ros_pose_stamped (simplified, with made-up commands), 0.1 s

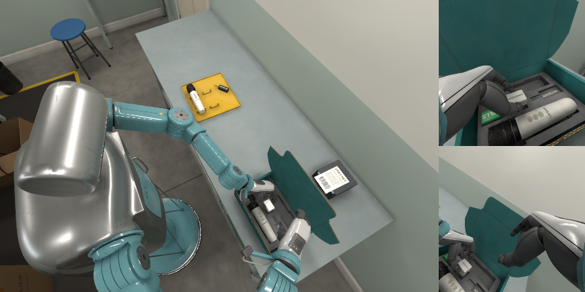R 500 -320 262, 32 36 -88, 88 24 42, 34, tips 15 13 124, 15 81 125, 6 44 74. L 524 -225 64, 1 -54 -84, -100 -1 0, 14, tips 15 -27 124, 15 -67 125, 7 -45 63. Base. Camera 284 -336 939, 19 43 -88, 89 -45 -3
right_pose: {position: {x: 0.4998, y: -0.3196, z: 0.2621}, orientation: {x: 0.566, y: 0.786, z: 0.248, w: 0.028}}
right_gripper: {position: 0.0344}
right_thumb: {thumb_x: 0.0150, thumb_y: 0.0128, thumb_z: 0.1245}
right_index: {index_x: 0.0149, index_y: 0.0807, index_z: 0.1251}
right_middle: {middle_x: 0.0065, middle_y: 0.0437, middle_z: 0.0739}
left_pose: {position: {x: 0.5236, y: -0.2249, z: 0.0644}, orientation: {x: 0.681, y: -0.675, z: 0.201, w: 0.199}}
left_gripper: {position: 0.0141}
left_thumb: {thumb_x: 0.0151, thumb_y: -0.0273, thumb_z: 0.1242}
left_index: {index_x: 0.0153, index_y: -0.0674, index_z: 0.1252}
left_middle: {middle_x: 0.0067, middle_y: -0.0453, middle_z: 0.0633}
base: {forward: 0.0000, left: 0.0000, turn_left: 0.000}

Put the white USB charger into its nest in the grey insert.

right_gripper: {position: 0.0346}
right_thumb: {thumb_x: 0.0152, thumb_y: 0.0125, thumb_z: 0.1245}
right_index: {index_x: 0.0149, index_y: 0.0809, index_z: 0.1251}
right_middle: {middle_x: 0.0065, middle_y: 0.0431, middle_z: 0.0736}
left_pose: {position: {x: 0.5236, y: -0.2248, z: 0.0641}, orientation: {x: 0.681, y: -0.675, z: 0.201, w: 0.198}}
left_gripper: {position: 0.0000}
left_thumb: {thumb_x: 0.0161, thumb_y: -0.0362, thumb_z: 0.1222}
left_index: {index_x: 0.0169, index_y: -0.0581, index_z: 0.1230}
left_middle: {middle_x: 0.0067, middle_y: -0.0452, middle_z: 0.0636}
base: {forward: 0.0001, left: 0.0002, turn_left: 0.000}
